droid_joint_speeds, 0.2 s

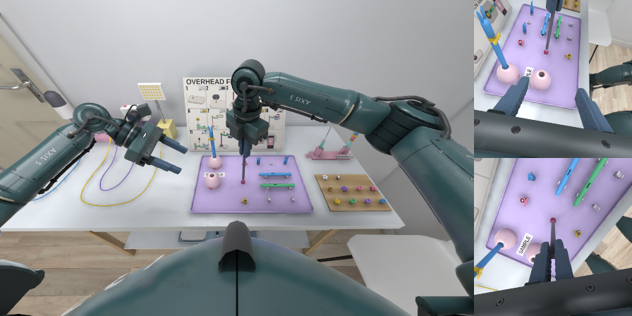R joints 86 17 -79 91 -94 100 120, 456 -24 162, 0 0 -100, -73 -68 0, 7. L joints 40 55 -33 108 -73 78 -52, 429 167 159, 1 -76 -65, -100 0 -1, 70. Torso joints 362. Base. Head 0 46. Camera 110 0 491, 70 0 -72, 0 -100 0

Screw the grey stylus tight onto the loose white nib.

[-0.03, 0.00, 0.04, 0.01, -0.03, 0.03, 1.97, 1.00, 0.00, 0.00, 0.00, 0.00, 0.00, 0.00, 0.00, 0.37, 0.000, 0.000, 0.000, 0.00, 0.00, 0.00]
